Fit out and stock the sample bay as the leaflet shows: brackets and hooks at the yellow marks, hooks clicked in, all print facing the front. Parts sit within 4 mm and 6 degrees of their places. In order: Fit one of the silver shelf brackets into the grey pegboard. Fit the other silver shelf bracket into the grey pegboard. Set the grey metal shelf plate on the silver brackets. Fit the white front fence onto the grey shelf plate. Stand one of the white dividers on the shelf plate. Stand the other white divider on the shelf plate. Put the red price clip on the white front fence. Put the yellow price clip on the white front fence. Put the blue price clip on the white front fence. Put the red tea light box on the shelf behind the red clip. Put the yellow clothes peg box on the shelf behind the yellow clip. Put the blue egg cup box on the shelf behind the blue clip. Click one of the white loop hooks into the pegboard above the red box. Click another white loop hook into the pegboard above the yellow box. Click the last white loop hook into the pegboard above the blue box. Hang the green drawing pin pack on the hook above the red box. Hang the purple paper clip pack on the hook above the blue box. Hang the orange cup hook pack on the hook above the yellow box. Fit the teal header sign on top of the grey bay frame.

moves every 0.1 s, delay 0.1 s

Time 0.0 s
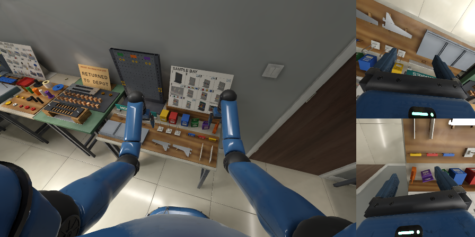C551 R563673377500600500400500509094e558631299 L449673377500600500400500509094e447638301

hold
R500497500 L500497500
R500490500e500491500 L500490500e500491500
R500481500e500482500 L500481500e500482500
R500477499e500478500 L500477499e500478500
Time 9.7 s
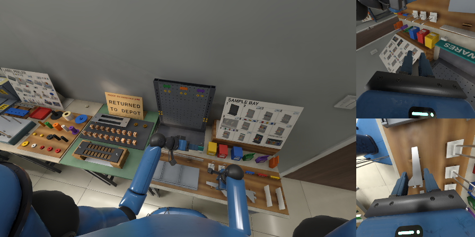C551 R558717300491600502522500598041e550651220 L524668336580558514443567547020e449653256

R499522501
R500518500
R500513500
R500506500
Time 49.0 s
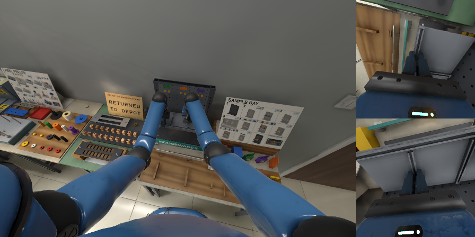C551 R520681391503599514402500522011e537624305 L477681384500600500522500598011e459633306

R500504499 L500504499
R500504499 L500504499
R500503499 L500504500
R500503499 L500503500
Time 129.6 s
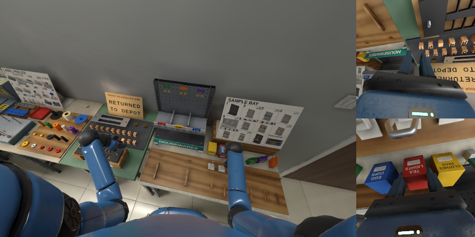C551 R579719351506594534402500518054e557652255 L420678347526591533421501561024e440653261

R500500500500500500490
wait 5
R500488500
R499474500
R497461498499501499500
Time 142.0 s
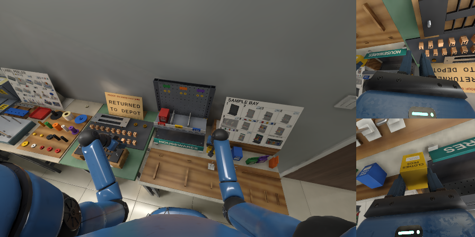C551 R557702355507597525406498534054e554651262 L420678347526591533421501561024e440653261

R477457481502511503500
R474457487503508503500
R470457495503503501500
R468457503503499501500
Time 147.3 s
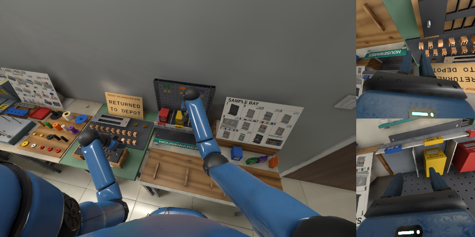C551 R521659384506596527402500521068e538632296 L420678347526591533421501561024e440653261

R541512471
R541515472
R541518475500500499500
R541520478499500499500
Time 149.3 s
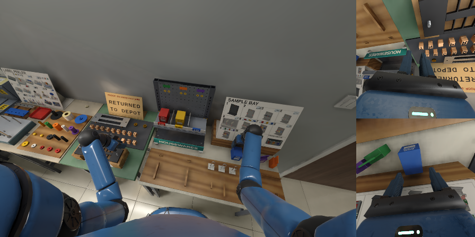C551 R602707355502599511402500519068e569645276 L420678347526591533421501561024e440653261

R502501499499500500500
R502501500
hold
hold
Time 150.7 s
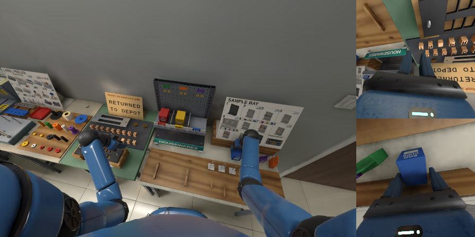C551 R603719355502599510402500519068e570644277 L420678347526591533421501561024e440653261

hold
hold
R500500500501500501460
R500500500500500501460
R500500500500500500460
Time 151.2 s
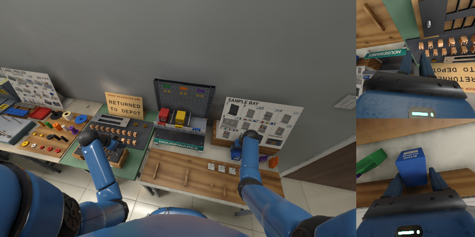C551 R603720355502599510402500519068e570644277 L420678347526591533421501561024e440653261

R500499500
hold
R500499500500500500460
R500500499500500500490
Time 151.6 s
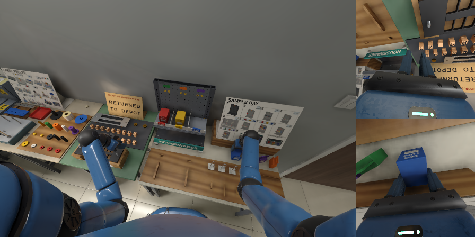C551 R603720355502599511402500519055e570644277 L420678347526591533421501561024e440653261

R500500500500500500490
R500500500500500500490
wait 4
R500489500
R497477499
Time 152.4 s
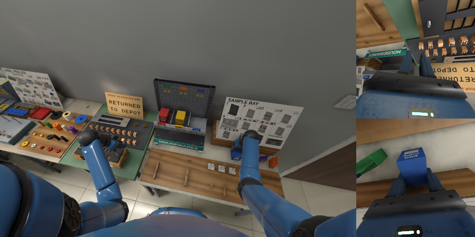C551 R603720355502599511402500519054e570644277 L420678347526591533421501561024e440653261

R487468498
R476464496501500500500
R468463496502500499500
R463465496502500499500
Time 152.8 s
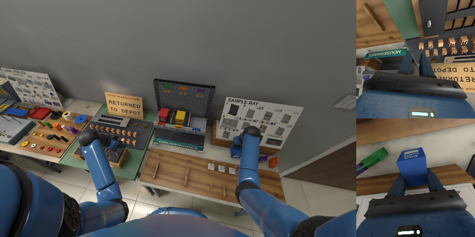C551 R599709354502599511402500519054e566646273 L420678347526591533421501561024e440653261

R463465499502500500500
R464464503503500500500
R467462508504500499500
R470461511505500500500
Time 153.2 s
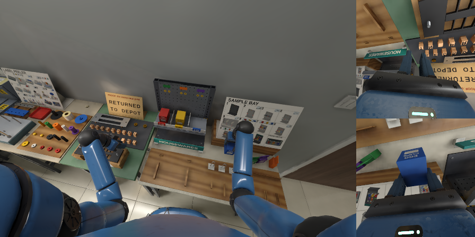C551 R582691354504599516402501520054e561649268 L420678347526591533421501561024e440653262

R471460514505500500500
R471460517505501500500
R471462520504501501500
R471464524503500501500
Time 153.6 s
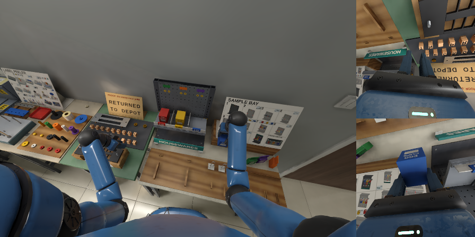C551 R570676359505597523402500520054e557647273 L420678347526591533421501561024e440653261

R470470528502500501500
R468476530500500502500
R467482533498500502500
R467488535496500501500
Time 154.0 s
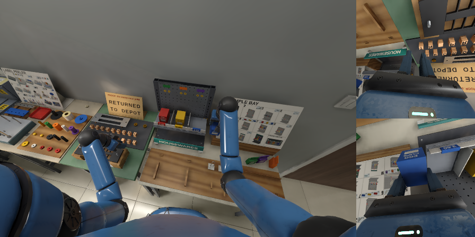C551 R555660372503597526402498521054e553641286 L420678347526591533421501561024e440653261

R466494534494500501500
R467497530493500501500
R474498522494500500500
R483499513496500500500
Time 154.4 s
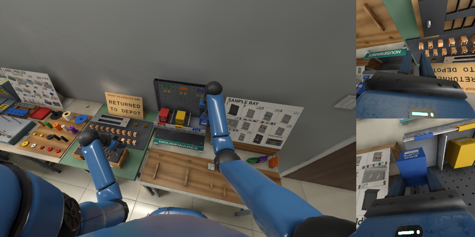C551 R541657387502599517402498521054e547628303 L420678347526591533421501561024e440653261

R490500506498500500500
R494499503499500500500
R497499502499500500500
R498500502
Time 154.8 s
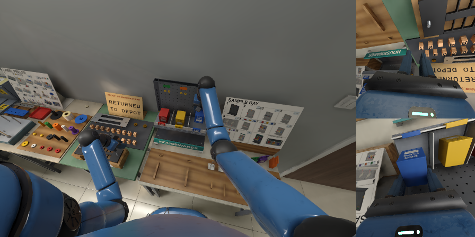C551 R535657391502599513402500521054e544622308 L420678347526591533421501561024e440653261

hold
hold
R500499500
hold
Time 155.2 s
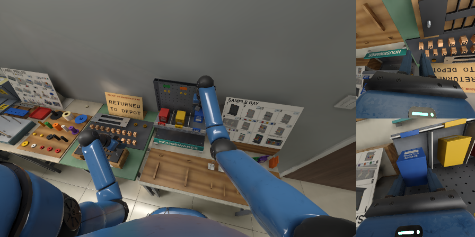C551 R535657392502599512402500521054e544621309 L420678347526591533421501561024e440653261

hold
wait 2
R500513500
R499526500501500499500
R499530499
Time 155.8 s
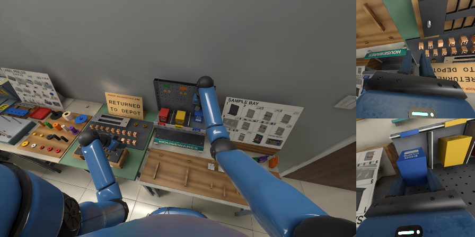C551 R535658392502599512402500521054e544622308 L420678347526591533421501561024e440653261

R500526499
R500519500
R500512500
R500506499
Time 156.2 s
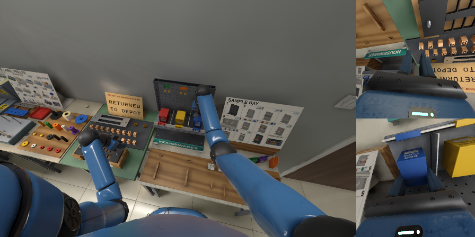C551 R534671392503599513402500521054e544624306 L420678347526591533421501561024e440653261

hold
hold
R500500500500500500514
hold
hold
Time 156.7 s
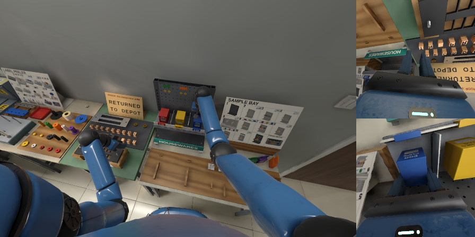C551 R534673392503599513402500521054e544624306 L420678347526591533421501561024e440653261

hold
hold
hold
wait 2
R500487499
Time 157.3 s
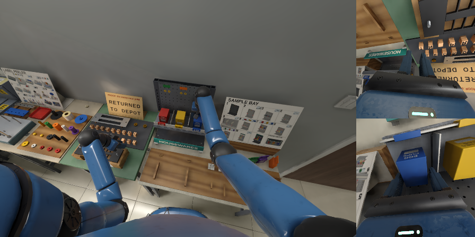C551 R534673392503599513402500521068e544624306 L420678347526591533421501561024e440653261

R501474498
R502469492501500500500
R504472482502500500500
R507488468503500501500
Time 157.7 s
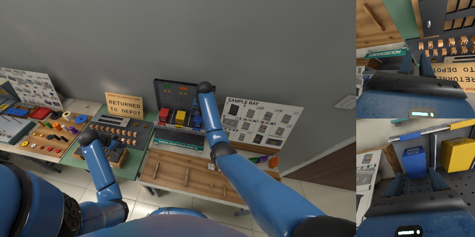C551 R535662389503599514402500521068e544625305 L420678347526591533421501561024e440653261

R510506456503499501500
R512518452502499501500
R513523454
R514529458498499500500
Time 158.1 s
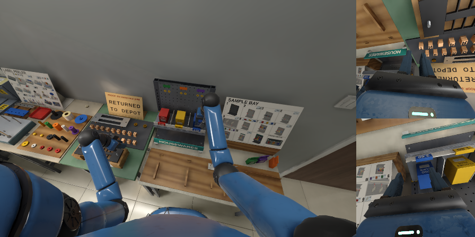C551 R539665371501598518402498520068e547638290 L420678347526591533421501561024e440653262

R515534462497498500500
R516538466495499501500
R517540468494499501500
R517539468494499500500
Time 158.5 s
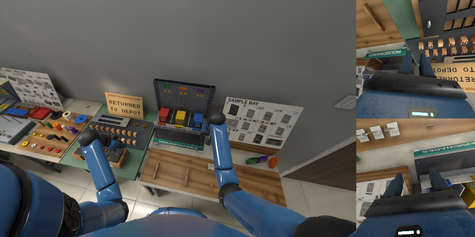C551 R546680355500599513402498519068e551647273 L420678347526591533421501561024e440653261

R518536465494500500500
R517532462494501500500
R516526462494501500500
R512518470
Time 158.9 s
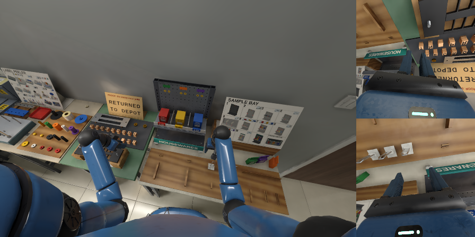C551 R553696339500600504402499519068e553651260 L420678347526591533421501561024e440653261

R507511480498500499500
R504507488498500499500
R502504493
R502502495
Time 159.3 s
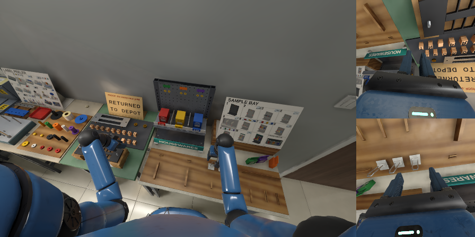C551 R556700331500600501402500519068e554653252 L420678347526591533421501561024e440653262

R501501497
R501501498499500500500
hold
hold
